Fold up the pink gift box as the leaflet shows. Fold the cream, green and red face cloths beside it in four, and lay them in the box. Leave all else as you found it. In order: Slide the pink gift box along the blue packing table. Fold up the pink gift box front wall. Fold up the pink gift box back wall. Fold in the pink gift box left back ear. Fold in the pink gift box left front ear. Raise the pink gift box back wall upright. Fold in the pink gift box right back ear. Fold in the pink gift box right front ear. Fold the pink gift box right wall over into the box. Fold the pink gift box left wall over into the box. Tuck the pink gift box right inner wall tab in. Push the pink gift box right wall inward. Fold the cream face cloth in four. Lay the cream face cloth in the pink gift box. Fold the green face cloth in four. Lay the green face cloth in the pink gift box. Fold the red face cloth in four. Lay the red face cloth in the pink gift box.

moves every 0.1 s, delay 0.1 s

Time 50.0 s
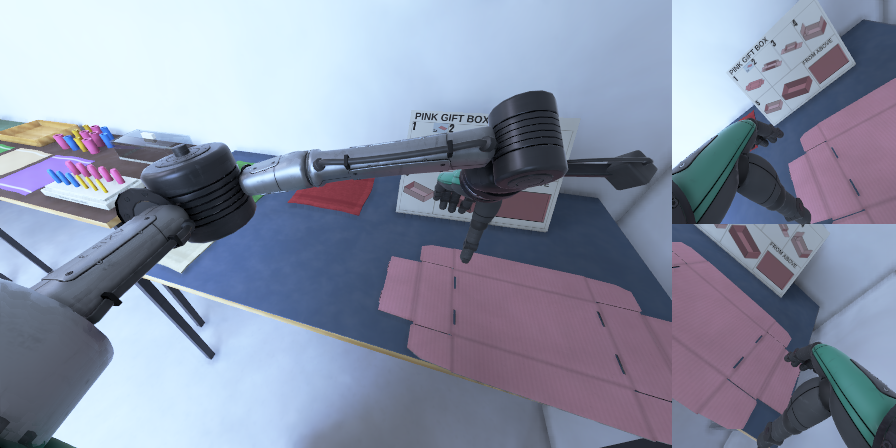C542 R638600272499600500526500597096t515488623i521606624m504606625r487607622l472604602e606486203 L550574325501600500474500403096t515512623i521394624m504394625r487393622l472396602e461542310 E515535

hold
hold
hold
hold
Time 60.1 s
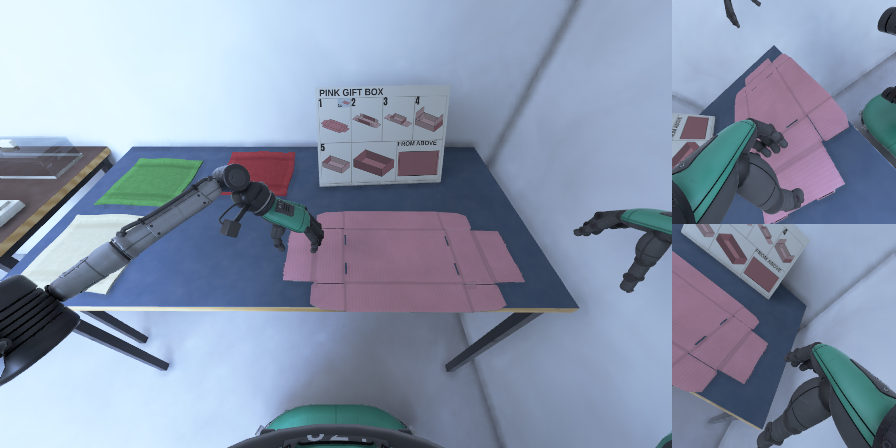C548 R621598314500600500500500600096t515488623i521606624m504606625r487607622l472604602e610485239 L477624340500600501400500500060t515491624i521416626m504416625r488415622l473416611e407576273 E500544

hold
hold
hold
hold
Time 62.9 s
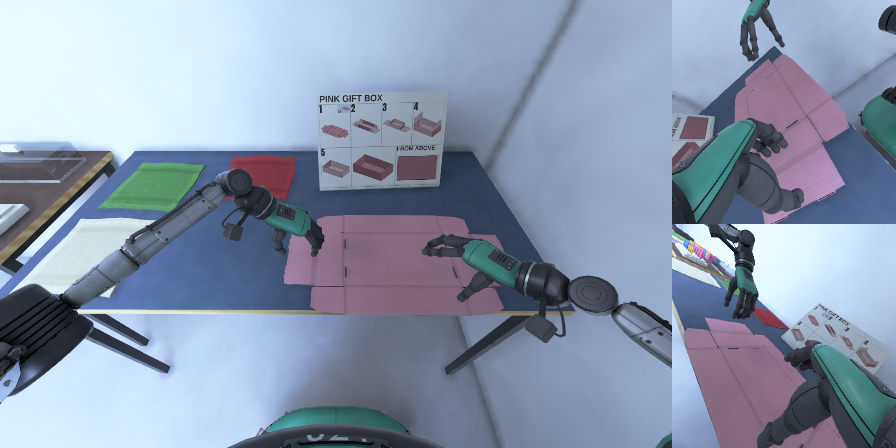C548 R557617318464589527445456571096t515488623i521606624m504606625r487607622l472604602e617569212 L477625340500600500400500500060t515491624i521416626m504416625r488415622l473416611e408578273 E500544

R509493495509500501500e481516479
R509495495508500500500
R508495496506501500500
R506497497504501500500
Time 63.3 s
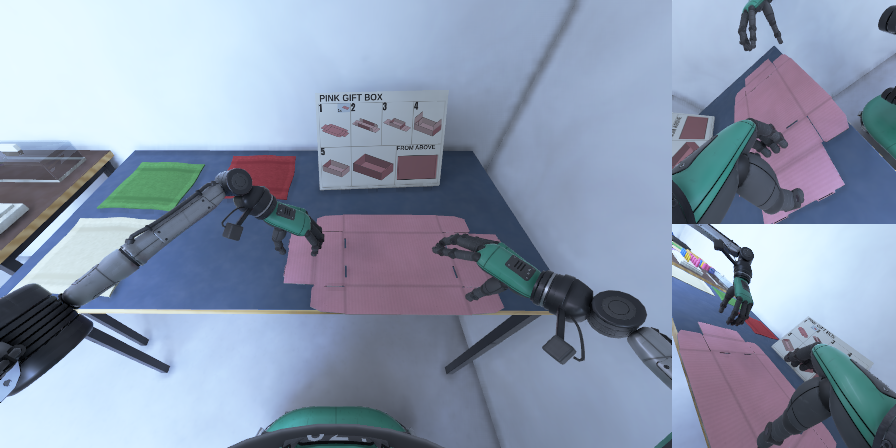C548 R562613316463583541446445564096t515488623i521606624m504606625r487607622l472604602e608577201 L477625340500600500400500499060t515491624i521416626m504416625r488415622l473416611e407578273 E500544

R504498498503500500500
hold
hold
R498505497501500501500 L515502502
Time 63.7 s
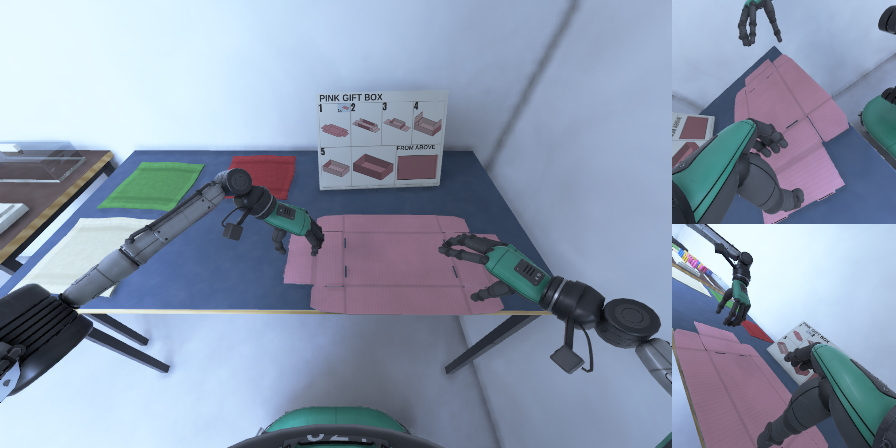C548 R563612315463582544447442562096t515488623i521606624m504606625r487607622l472604602e606578199 L477625340500600500400500499060t515491624i521416626m504416625r488415622l473416611e407578273 E500544

R497511493503500503500 L529503504
R496514491504501504500 L536504505
R495513491504500504500 L536503506
R495513491504500503500 L536504505
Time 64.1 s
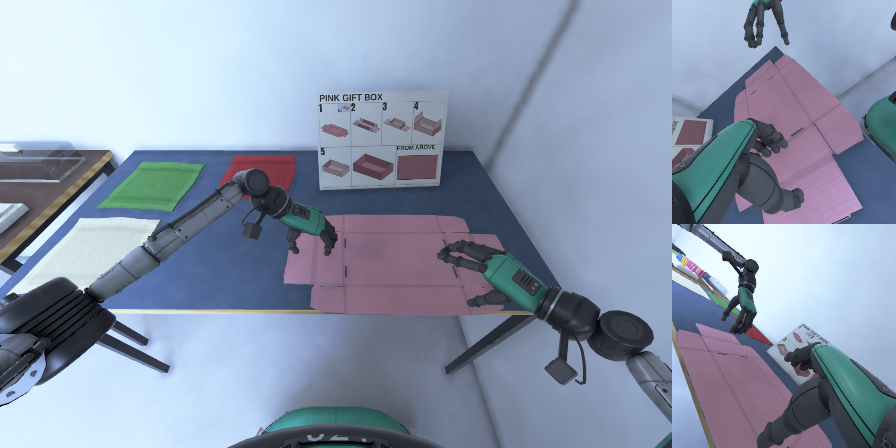C548 R561616313460578547450438560096t515488623i521606624m504606625r487607622l472604602e598583195 L489626341500600500400500500060t515491624i521416626m504416625r488415622l473416611e417579278 E500544

R496513491504500503500 L535504505501499501500
R496513491504500503500 L535504505
R496513491504500503500 L535503505
R496512493503500503500 L535504505
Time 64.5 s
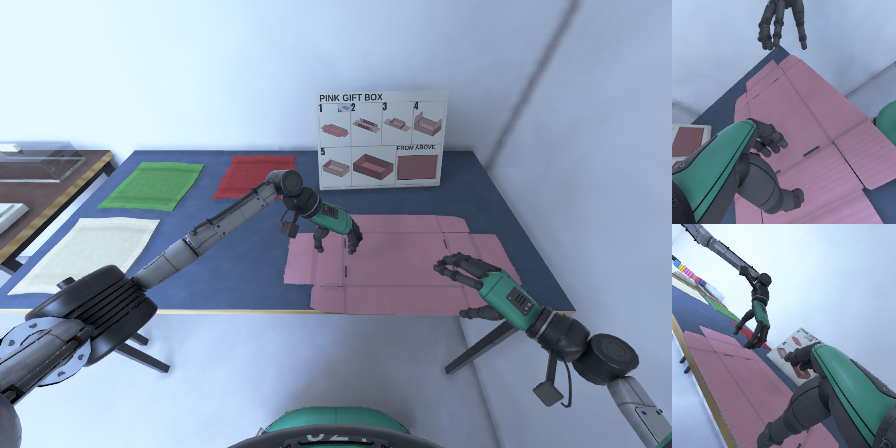C548 R559622309456573552452432556096t515488623i521606624m504606625r487607622l472604602e588588191 L504628344499600500400499499060t515491624i521416626m504416625r488415622l473416611e429579283 E500544

R497511496502500503500 L533504505
R497510498502500502500 L523507504
R497508499 L512509502
R498508500501500501500 L505511501
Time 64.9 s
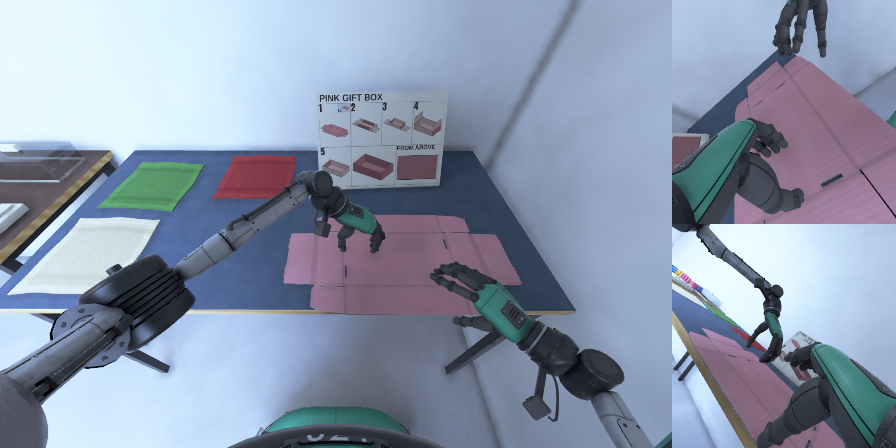C548 R558626308454570555455428553096t515488623i521606624m504606625r487607622l472604602e584590191 L515630345499600500400499499060t515491624i521416626m504416625r488415622l473416611e437579285 E500544

R498508500502500501500 L504511501
R498508500502500501500 L504511501
R498508500501500502500 L504511501
R498508500501500502500e497503503 L503509501
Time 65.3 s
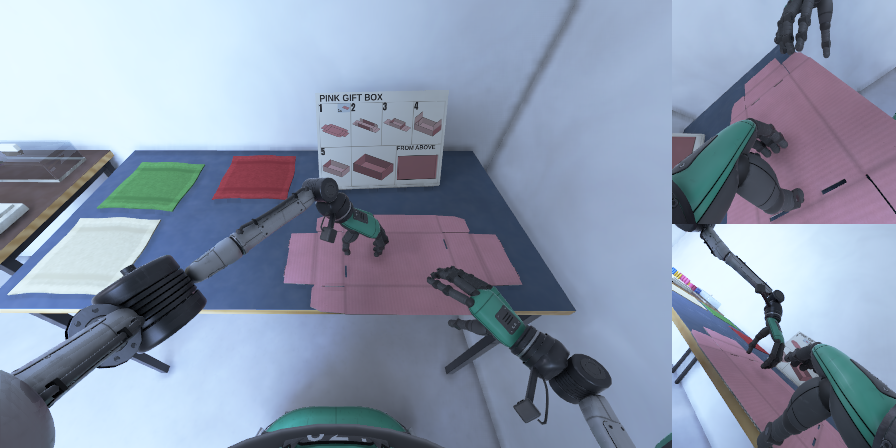C548 R557630308452567557456426551096t515488623i521606624m504606625r487607622l472604602e580593192 L518636346499600500400499499060t515491624i521416626m504416625r488415622l473416611e441579285 E500544

R498508500502500501500 L502507500
R499509500502500501500 L500506500
R498508500 L499506500
R499505500501500501500 L499504500
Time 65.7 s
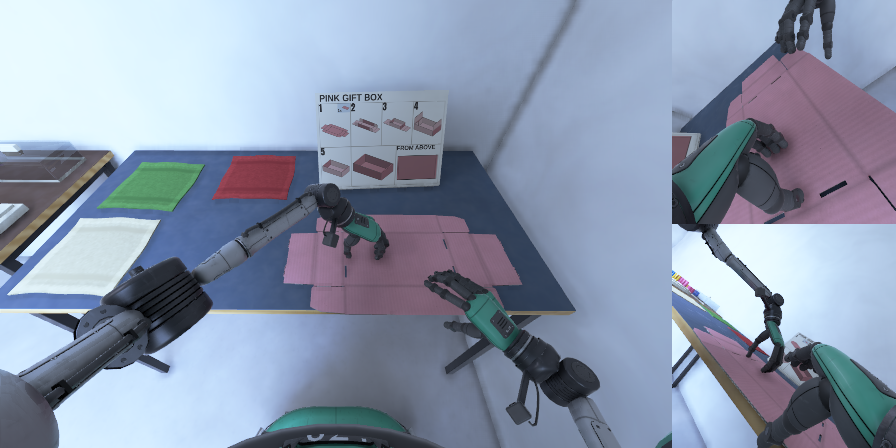C548 R556633308451565558458424550096t515488623i521606624m504606625r487607622l472604602e578594193 L518639346499600500400499499060t515491624i521416626m504416625r488415622l473416611e442580285 E500544

hold
R500500500
hold
R500500501
R500504508
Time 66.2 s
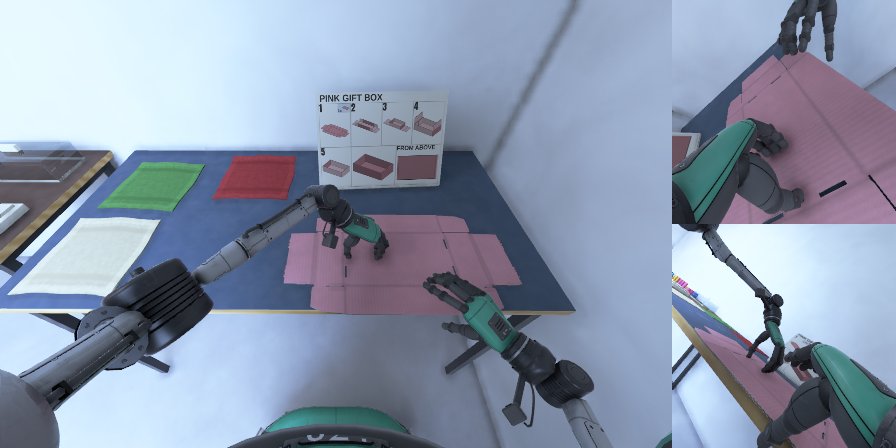C548 R556634308450564559459423549096t515488623i521606624m504606625r487607622l472604602e577595194 L518639346500600500400500499060t515491624i521416626m504416625r488415622l473416611e443580285 E500544

R500507514
R501504513
R501500508 Li500499500m499500501
R500498504
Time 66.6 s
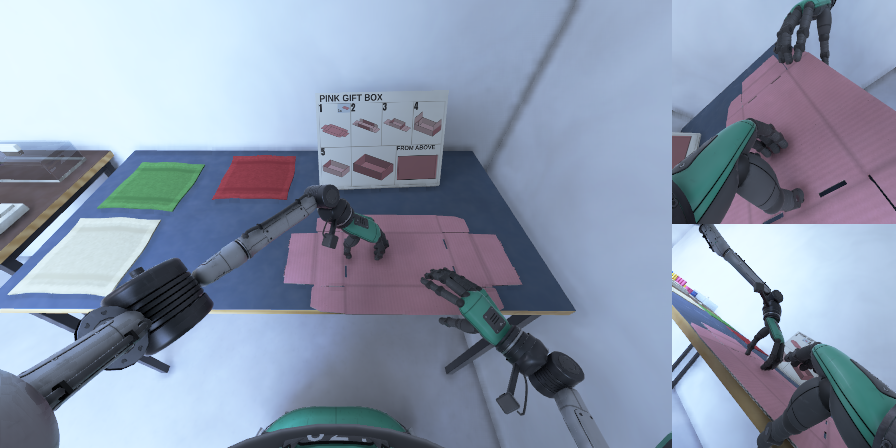C548 R556636312450564559459423549096t515488623i521606624m504606625r487607622l472604602e578597198 L518639346500600500400500499060t515491624i521416626m504416625r488415622l473416611e442580284 E500544

R500496503
R500493503
R500489502 Lm500499500
R500487501
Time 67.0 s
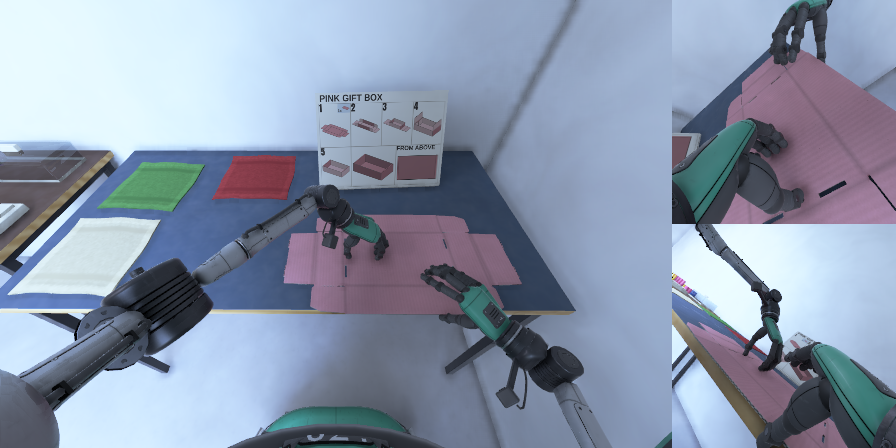C548 R556634314450564559459423549096t516486623i521606624m504606625r487607622l472604602e579596198 L518639346500600501400500499060t515491624i521415626m504416625r488415622l473416611e442580285 E500544

R499486500 Li500501500
R499486502t499503501 Ll501502500
R500488504e509496500 Ll500497499
R501490506t498505501e509497502
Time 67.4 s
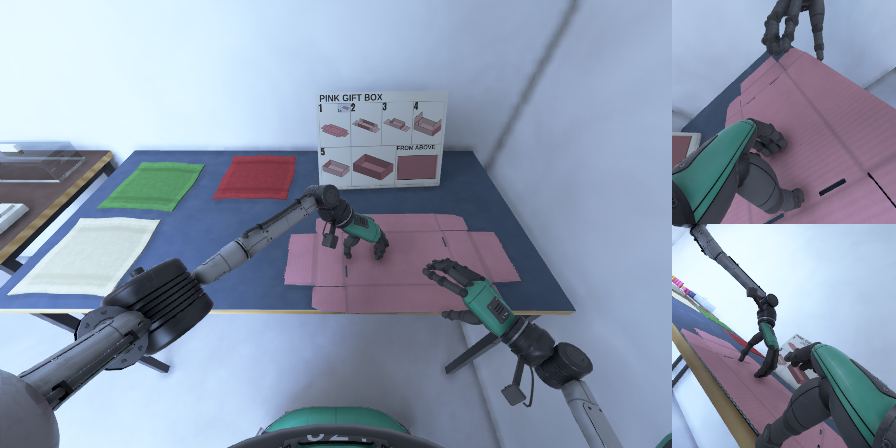C548 R556629314450564559459423549096t516485622i521606624m504606625r487607622l472604602e580595197 L518639346500600501400500499060t515491624i521415625m503416625r488415622l473417611e442580285 E500544

R500491506t500501500 Lm501499501
R500490506t500499500
R500491506 Li500502500
R500495504
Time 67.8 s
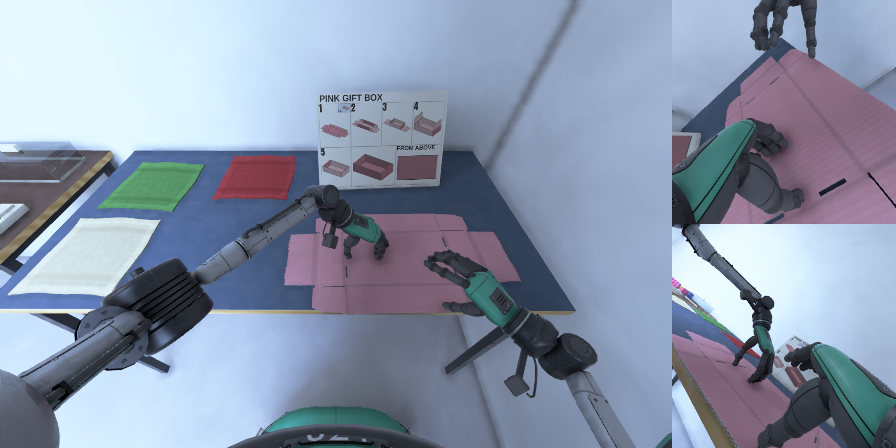C548 R556624317450564559459423549096t515488623i521606624m504606625r487607622l472604602e584594198 L518639346500600501400500498060t515491624i521415625m504416625r488415622l474416611e443580284 E500544

hold
R500499500
Li501501500
R500500499 L501502499
R499503492 L507500499
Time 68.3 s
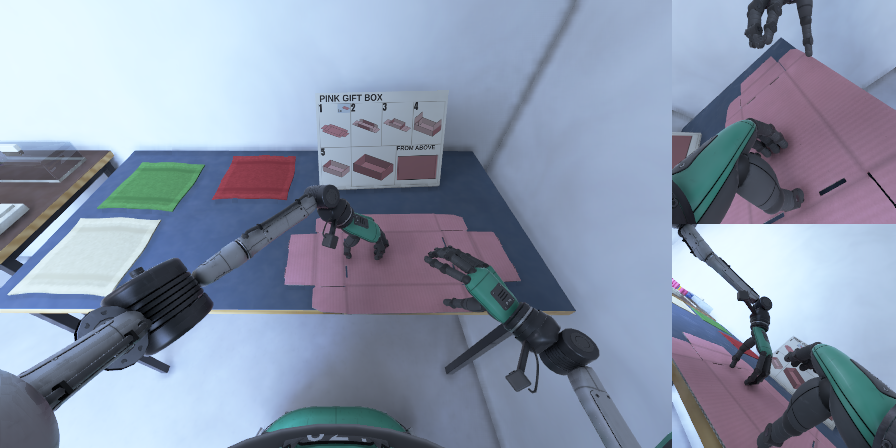C548 R556623317450564559459423549096t515488623i521606624m504606625r487607622l472604602e584594199 L518639346500600501400500498059t515491624i521417625m504416625r488415622l474416611e442580284 E500544

R498505485 L514498500
R498506482 L518496501i499499500
R499506482 L519494501m500499500
R499506481 L519494501m500501499
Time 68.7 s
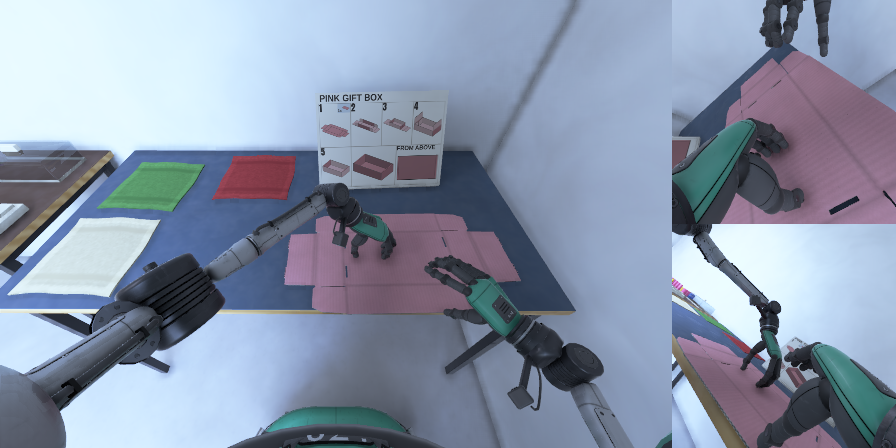C548 R555625311451564559459423549096t515488623i521606624m504606625r487607622l472604602e581593194 L524638347500600500400500499060t515491624i521417625m504415626r488415622l474416611e447579285 E500544

R498505482 L517494501i500499500
R498503489 L510496501
hold
hold
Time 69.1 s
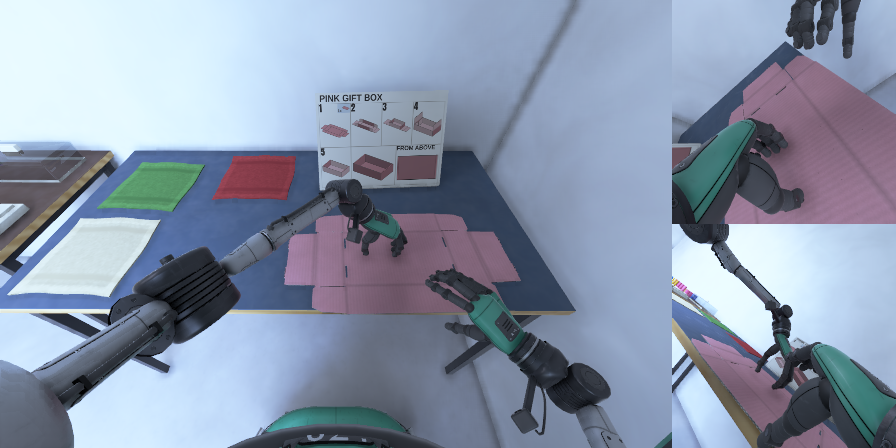C548 R555627305451564559459423549096t515488623i521606624m504606625r487607622l472604602e578592189 L530636347499600500400499499060t515491624i521416625m504416625r488415622l474416611e453576287 E500544

L500500500
Ll499496499
Lt500505500i500492499m500497500
Lt498520499i500477495m499484498r500492499l499495499
Lt499534492i500468490m499468492r500476495l498485494
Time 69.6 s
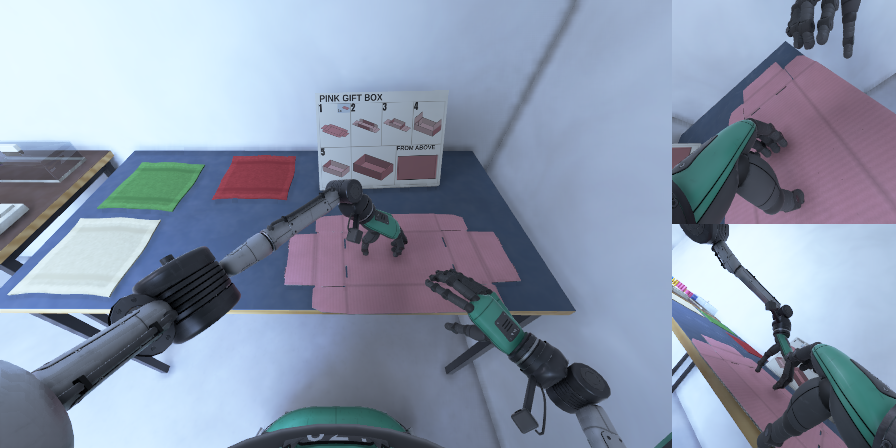C548 R555627305450564559459423549096t515488623i521606624m504606625r487607622l472604602e578592189 L530636347500600500400500499075t515498625i521406624m504411625r488413621l473413610e453576287 E500544

Lt500535485i500465483m500462485r500464488l497471484
Lt500525484m500474488r500465485l498470480
Li500488492m500487492l498477480
Lt501504495i500496497m500494496r500490493
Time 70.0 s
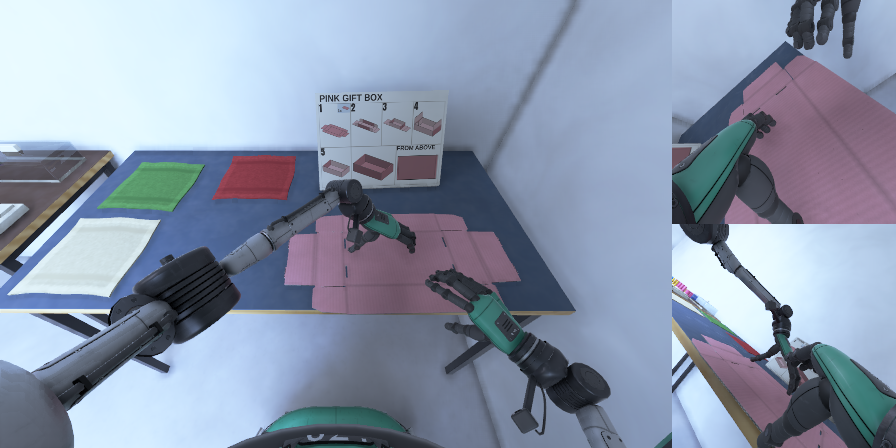C548 R555627305450564559459423549096t515488623i521606624m504606625r487607622l472604602e578592189 L530636347500600500400500499096t514535609i521372608m504374611r487372607l470380589e453577287 E500544

Lt501502497
R500500500 L500501500t501501499r500499499
L500505500500500499500m500499499e500498502
L500510500l500499499e500498501
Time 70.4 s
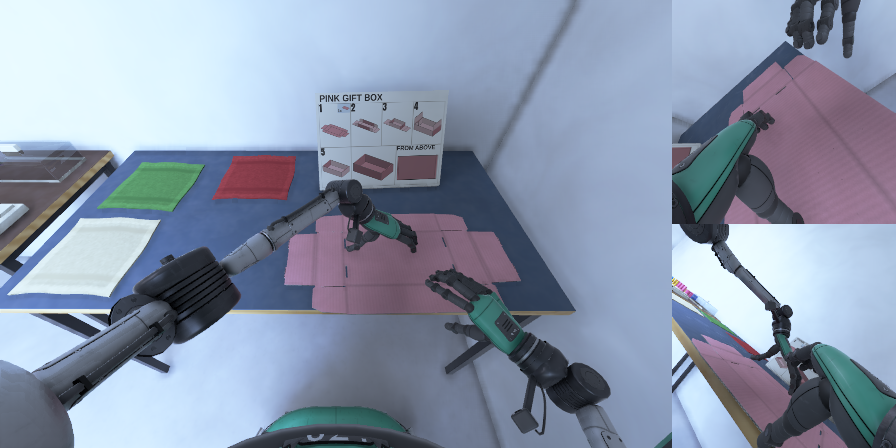C548 R555627305450564559459423549096t515488623i521606624m504606625r487607622l472604602e578592189 L530637347500600500400500499096t515536606i521370607m504370608r487369604l469376584e453576287 E500544

L499513500500500499500e501499501
L500513500e503500500
L500510500500500499500e503499500
L500507500e502498500
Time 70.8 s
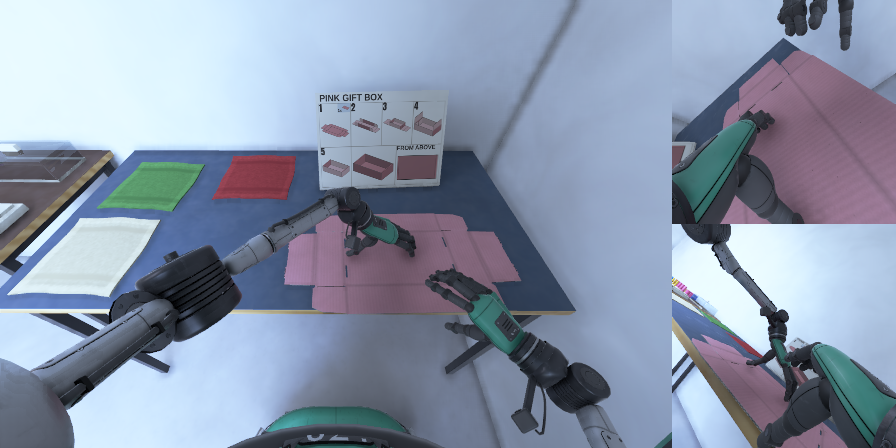C548 R555627305450564559459423549096t515488623i521606624m504606625r487607622l472604602e578592189 L530642347501600500400501499096t515536607i521370607m504370608r487369604l469375583e454576287 E500544

L500506500e502497501
L500507500e502498501
Le501499500
Lm500500501
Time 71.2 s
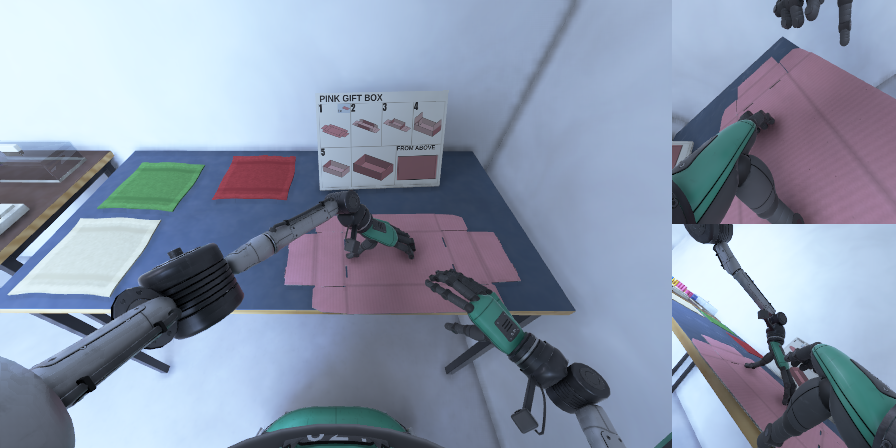C548 R555627305450564559459423549096t515488623i521606624m504606625r487607622l472604602e578592189 L530644347502600500400502499096t516537606i521370607m504369607r487369604l469375583e454575288 E500544

L499503500
Lt499500500
R499500500
R493500499 L497503499m500501501
R486501498 L494503499t499499500
R483501497e497498496 L492503499
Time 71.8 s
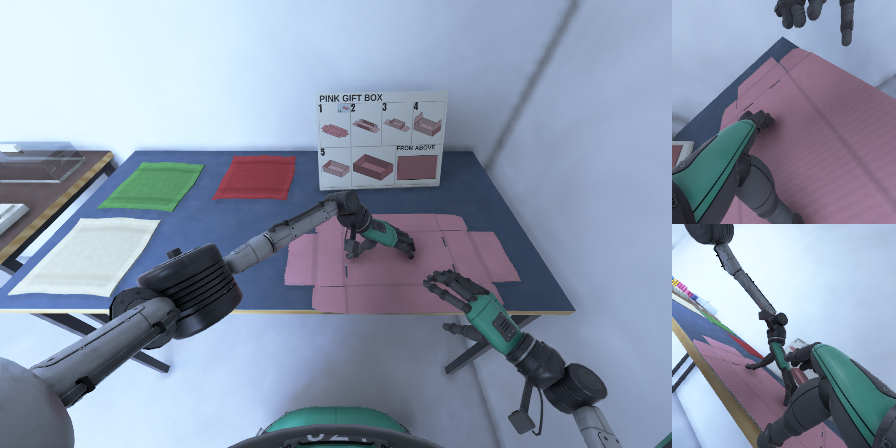C548 R552628305450564559459423549096t515488623i521606624m504606625r487607622l472604602e576592189 L529644347502600500400502499096t515537606i521370607m504368607r487369604l469375583e453575288 E500544

R482501497 L490503499t500499501m501503502
R482501497 L484503498
R482501497 L477503496
R482500497 L473503495m500504502
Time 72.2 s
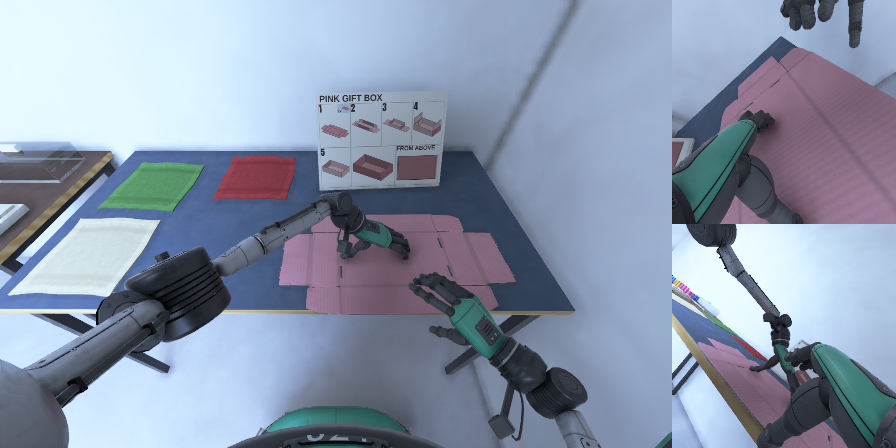C548 R544628304450564559459423549096t515488623i521606624m504606625r487607622l472604602e574591187 L524644346502600501400502499096t515537606i521370607m504368607r487369604l469375583e447577287 E500544

R482501497 L472503495m500504503
R483501497 L472503495m500505503
R483501497 L472503496
R482501498 L473504496t501499501
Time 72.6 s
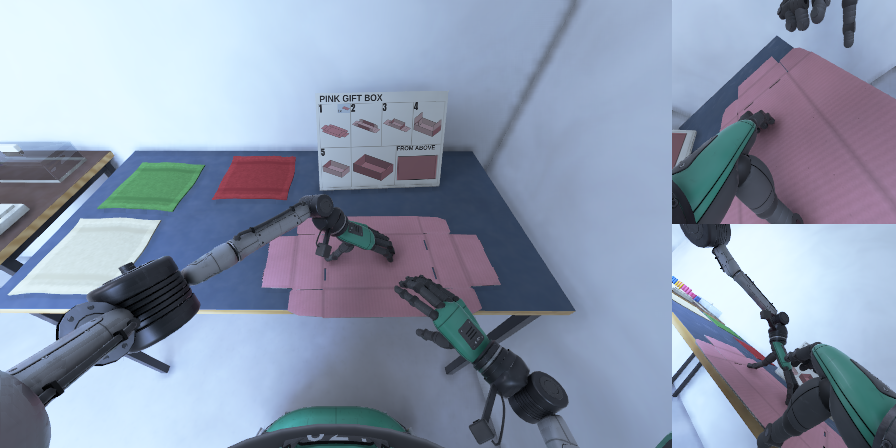C548 R537629302451564559459423549096t515488623i521606624m504606625r487607622l472604602e571591185 L513644345502600501400502499096t515536606i521370607m504368608r487369604l469375583e436579284 E500544

R482501498e503498498 L473504495m500505502
R483501497e510497499 L472503495
R483501497 L472504495
R482501497 L472504495499501501500m500505502
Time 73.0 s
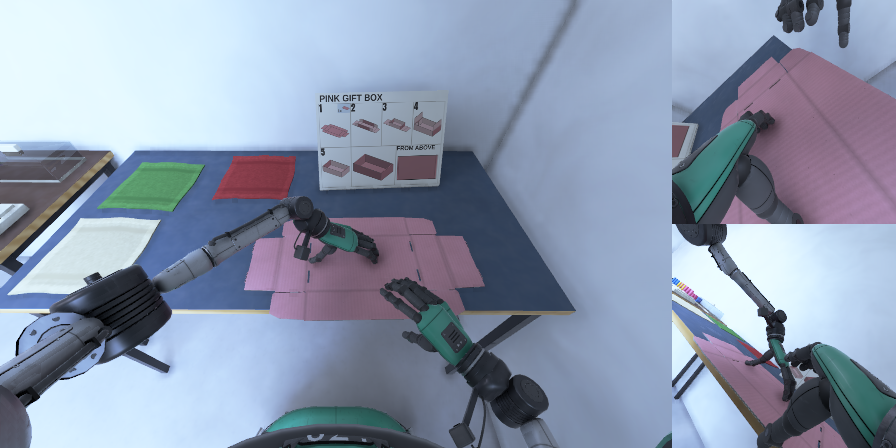C548 R529629301451564559459423549096t515488623i521606624m504606625r487607622l472604602e572590185 L502644343502600501400502499096t515537606i521370607m504369608r487369604l469375583e426580281 E500544

R482500497 L471503495m500505503e480498493
R482500497 L472504495e480497493
R483501497e502499500 L474504496
R483501497e508499502 L480504497
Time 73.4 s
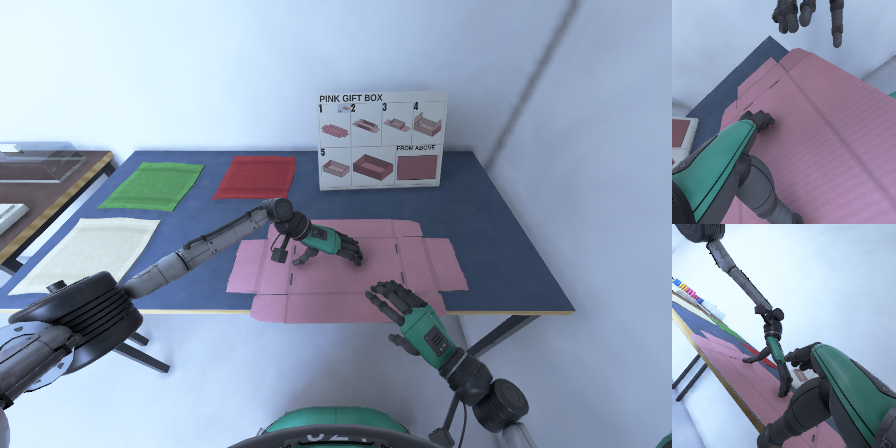C548 R522629300451564559459423549096t515488623i521606624m504606625r487607622l472604602e570590184 L492644341502600501400502500096t515536606i521370607m504369608r487369604l469375583e419580279 E500544

R483501497 L487504498
R482501498 L491504498
R483501498 L492504498
R489500498
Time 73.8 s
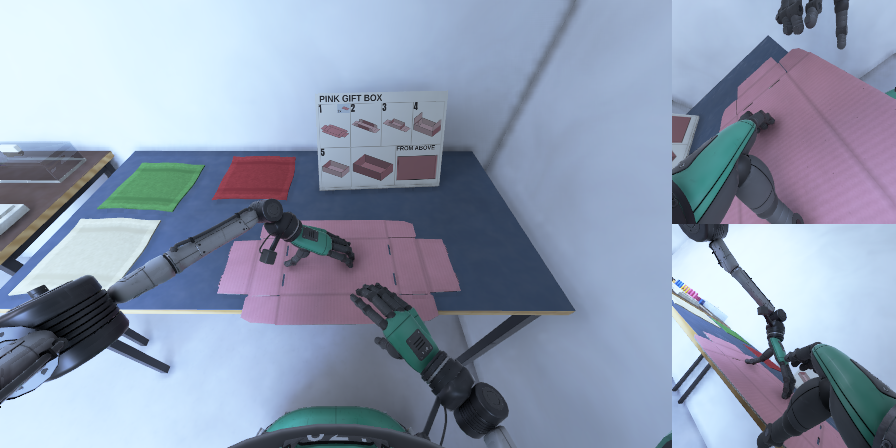C548 R515630299451564559459423549096t515488623i521606624m504606625r487607622l472604602e569591184 L488644341502600501400502500096t515536606i521370607m504369608r487369604l469375583e416580277 E500544

Lm501505503
hold
L497504500
R500502502
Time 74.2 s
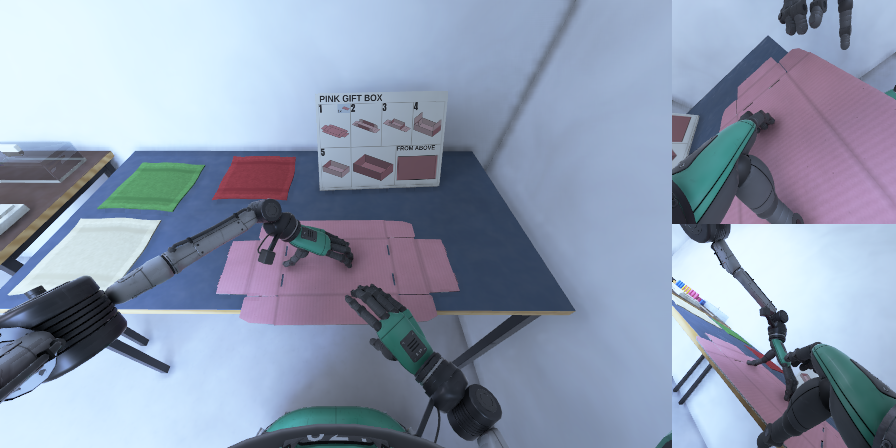C548 R514630298451564559459423549096t515488623i521606624m504606625r487607622l472604602e568591184 L488644341502600501400502500096t515536606i521370607m504369608r487369604l469375583e416580277 E500544

R502509506501500501500e500506507
R504515510503500503500e498510513 Lm501506503
R505518513504500504500e497512517
R504518514504500504500e497512518
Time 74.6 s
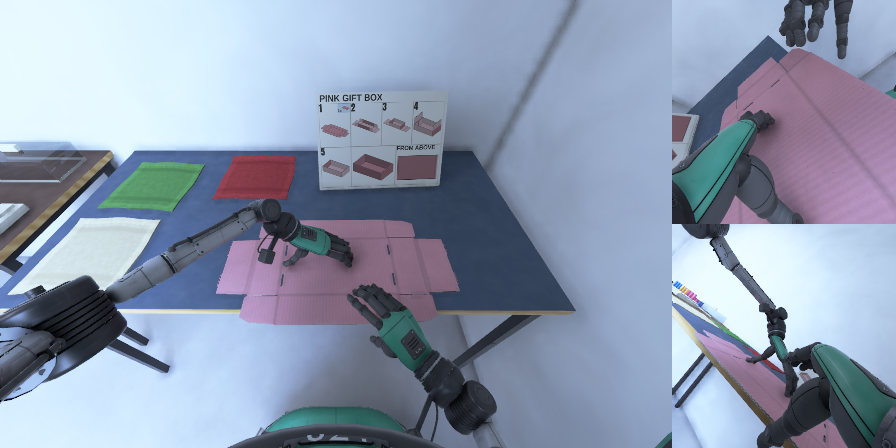C548 R515635302448560561462420546096t515488623i521606624m504606625r487607622l472604602e567594188 L488644341502600501400502500096t515536606i521370607m504369608r487369604l469375583e416579277 E500544

R502512515503500502500e503510518 L497504499
R501505516e506508516 Lm500506503
R500502517
R500501516
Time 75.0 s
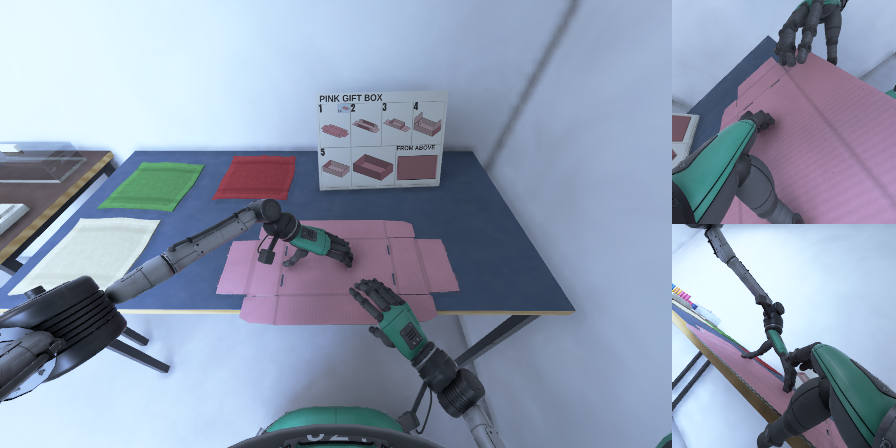C548 R516638309447557563463418544096t515488623i521606624m504606625r487607622l472604602e568598196 L488644341502600501400502500096t515536606i521370607m504370608r487369604l469375583e416579277 E500544

R500494510
R500488504 Lt500499501
R499485501
R499484500 Lm501504503
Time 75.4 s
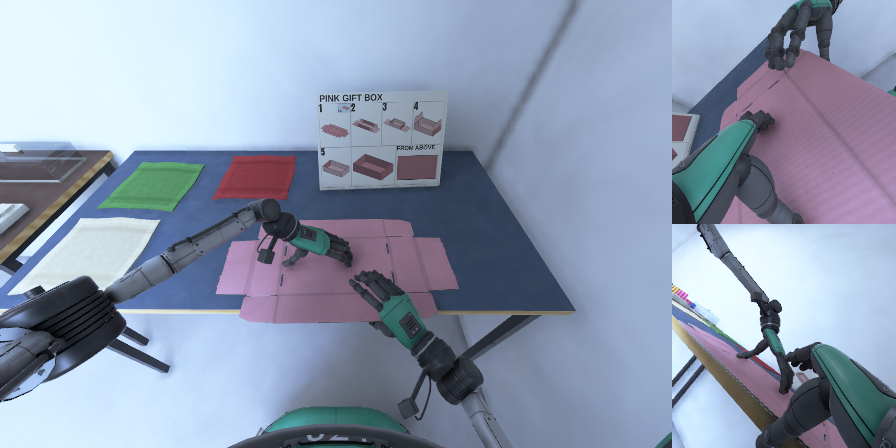C548 R516635311447557562463418544096t516485622i521606624m504606625r487607622l472604602e570598197 L488644341502600501400502499096t515537606i521370607m503370608r487369604l469375583e416579277 E500544

R500484500t499503501
R500484501t498504501 Lm502504503
R500485504t498506502e513497502
R499485506t498507502
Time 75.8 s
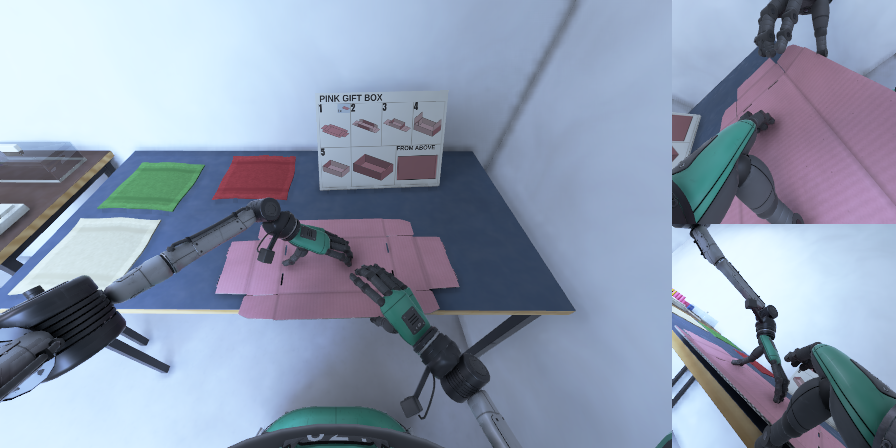C548 R516629311447557563463418544096t516483621i521606624m504606625r487607622l472604602e574597196 L488644341502600501400502499096t515536606i521370607m503370608r487369604l469375583e416579277 E500544

R500485507t498508503 Lm503504503
R500485507t497510503
R499486508t497511504
R499489510t497513504 Lm504504503
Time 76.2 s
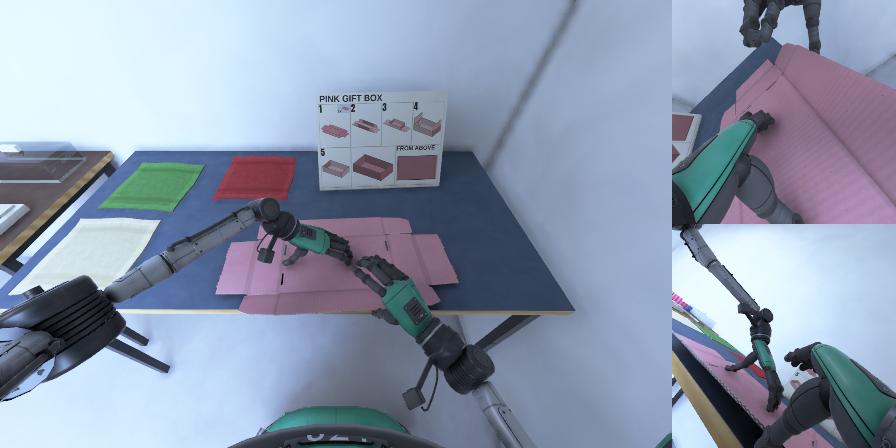C548 R516623314447558562463418544096t516483621i521606624m504606625r487607622l472604602e578596198 L488643341502600501400502499096t515537606i521370607m503370608r487369604l469375583e415579278 E500544

R499490511t497513504 L498507497499501501500
R499491511t497512503
Rt498511503 Lm504504503
Rt499510503
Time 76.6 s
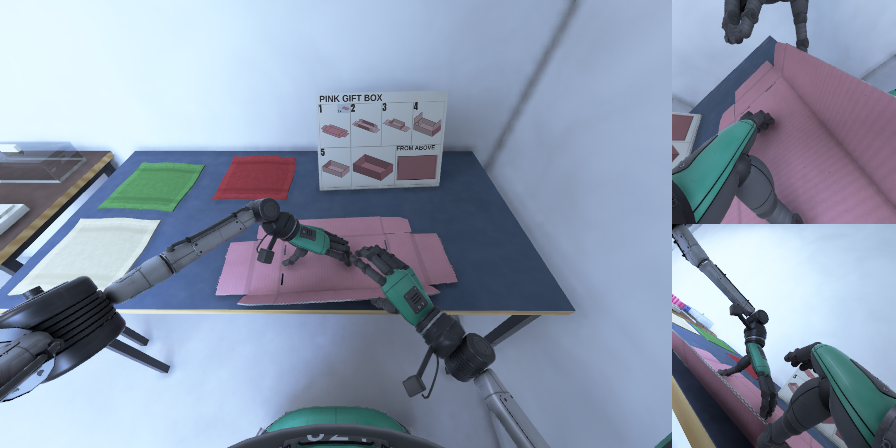C548 R516620317447558562463418544096t514489623i521606624m504606625r487607622l472604602e581597201 L488644341502600501400502499096t514536606i521370607m504370609r487369604l469375583e415579277 E500544

R499499502
hold
Rt500508502
Rt500507502 Lt502499502m502503502
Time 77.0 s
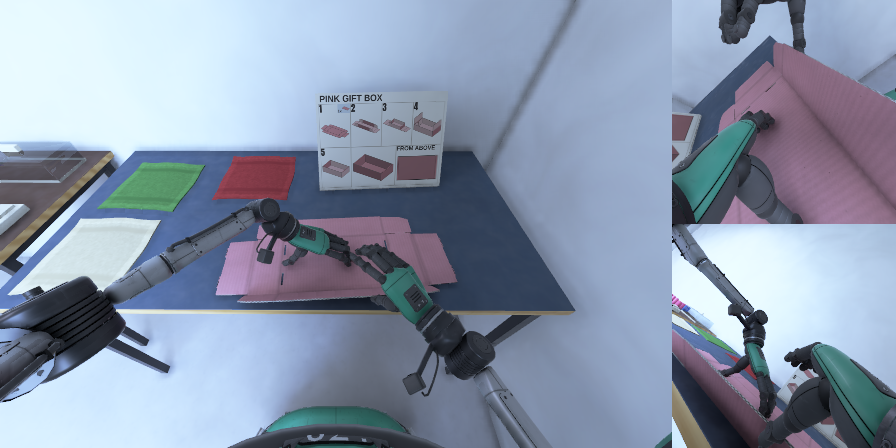C548 R516620317447558562463418544096t514490624i521606624m504606625r487607622l472604602e581597201 L488644341503600501400503499096t514536606i521370607m505370609r487369604l469375583e415579277 E500544

L499507498499501502500
Rt500506502 L499509498499501503500
Rt500506502 L499509498500501503500
Lt501499501
Rt500507502 L499508497499500503500
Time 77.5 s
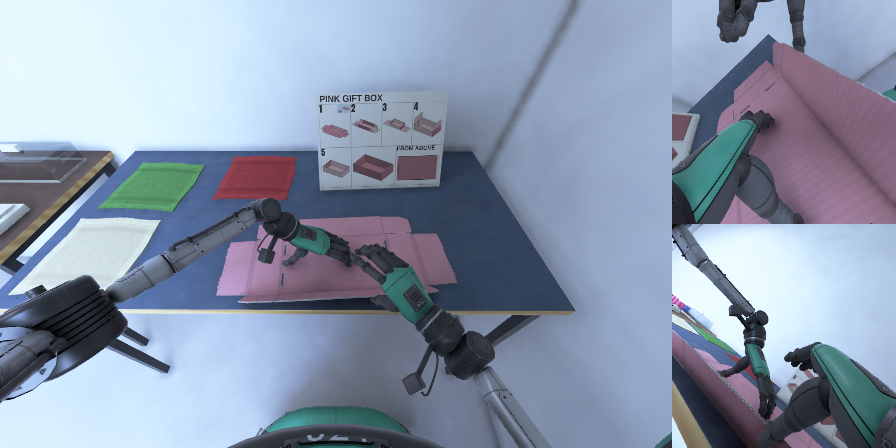C548 R516620317447557562463418544096t514489623i521606624m504606625r487607622l472604602e581597202 L488644342502600501400502500096t515536607i521370607m505369608r487369604l469375583e416579278 E500544

Lt501499500m501504502
Rt500506502
Lm500504503
R499498504t500506502
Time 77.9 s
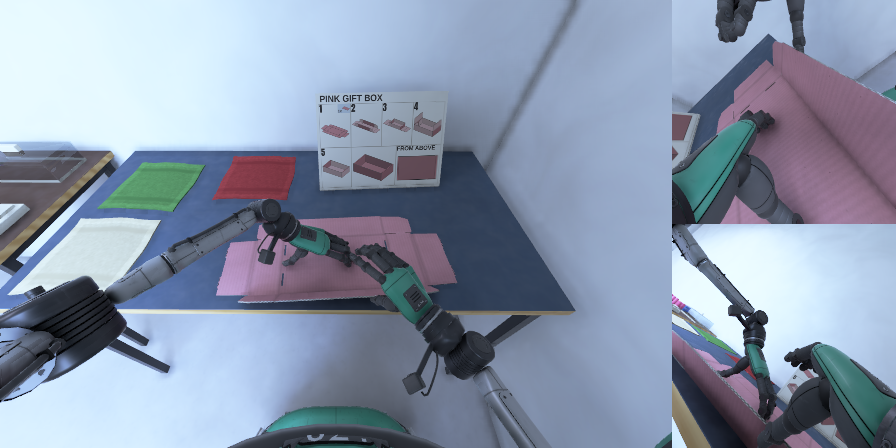C548 R516620317447557562463418544096t515488623i521606624m504606625r487607622l472604602e581597202 L488644341501600501400501499096t515537606i521370607m505370607r487369604l469375583e416579277 E500544

R497496508t500506502
R496494511 Lt502498501
R495494512 Lm501504504
R496494513
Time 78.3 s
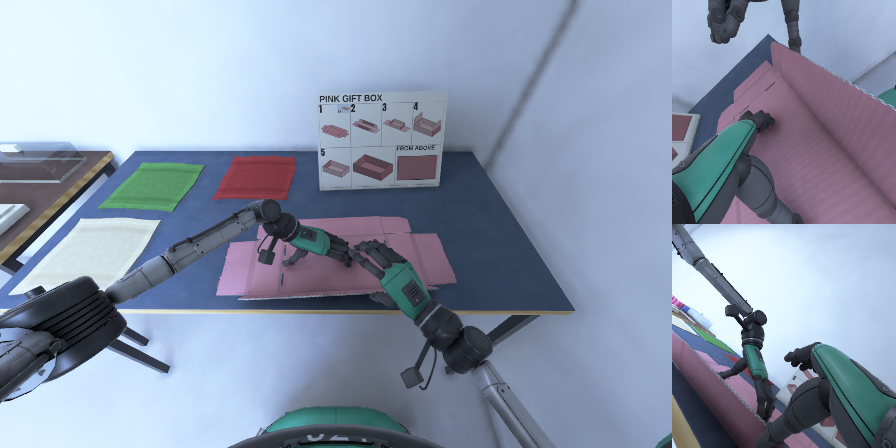C548 R515618320447558562463418544096t515486623i521606624m504606625r487607622l472604602e583598206 L488644341502600501400502499096t515536606i521370607m504370607r487369604l469375583e416580278 E500544

R497494515 Lm500503504
R499494517t500510503e508502519 L499508498
R499496518
R499497518t500512503 Lm501504504
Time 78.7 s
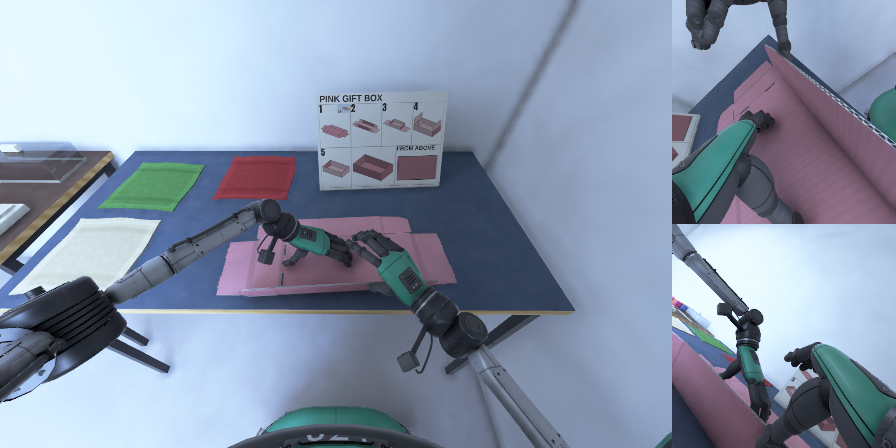C548 R514616325447558562463419544096t516485622i521606624m504606625r487607622l472604602e586598213 L488644341502600501400502499096t515536606i521370607m504369608r487369604l469375583e416580278 E500544

R499498518
R499500518t499512503
R500502518t498511503 Lt502499501
R500503517t497510503 Lt502500501
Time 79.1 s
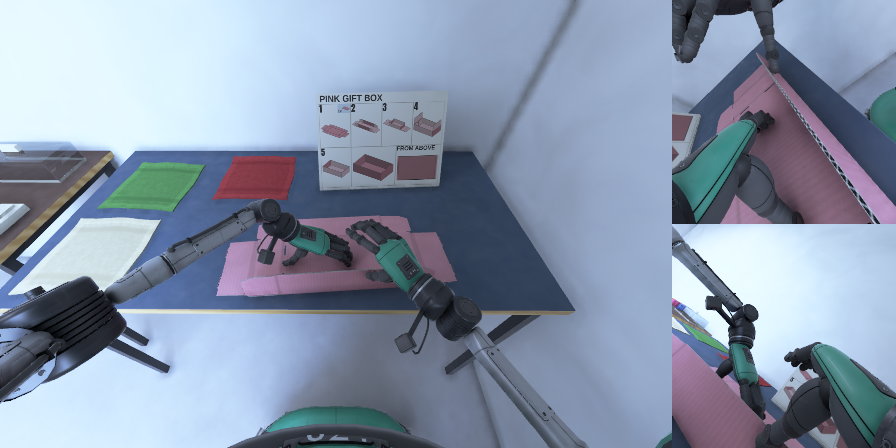C548 R514616332447558562463418545096t517488623i521606624m504606625r487607622l472604602e586599219 L488644341502600501400502499096t515536606i521370607m503369608r487369604l469375583e416580278 E500544

R500504515 Lm502505504
R500503511t495509502
R500502506
Rt494506501
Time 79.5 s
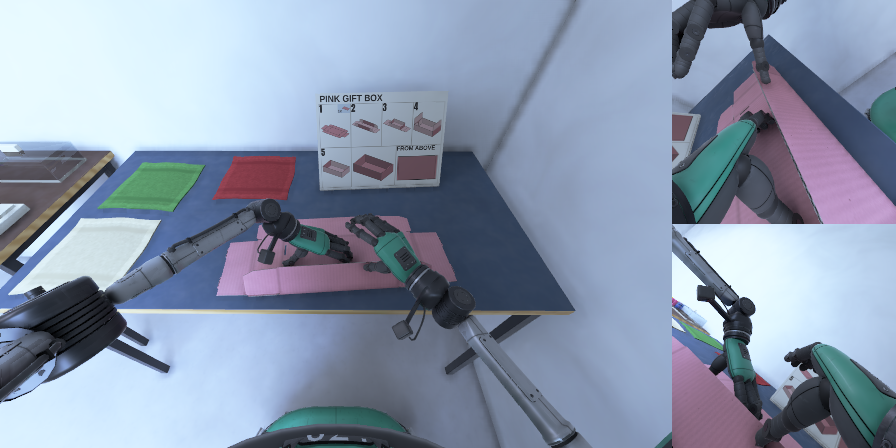C548 R514616336447558562463418545096t518492624i521606624m504606625r487607622l472604602e585600222 L488644341502600501400502499096t515537606i521370607m503369608r487369604l469375583e416580278 E500544

Rt494504501
Rt495503500
R501500498t495502500
R501498492t495500500 Lm502505503
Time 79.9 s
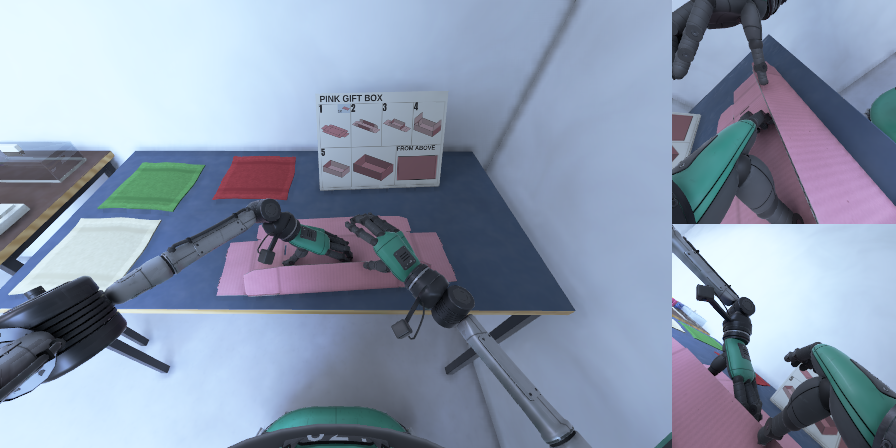C548 R513616336447558562463418544096t516493624i521606624m504606625r487607622l472604602e585600221 L488644341502600501400502499096t515537606i521370607m504369608r487369604l469375583e416580278 E500544

R501497488t495499499
R501496487t496498499 Lm502505503
R502497487t497497499e505496488
R502499487t498497499
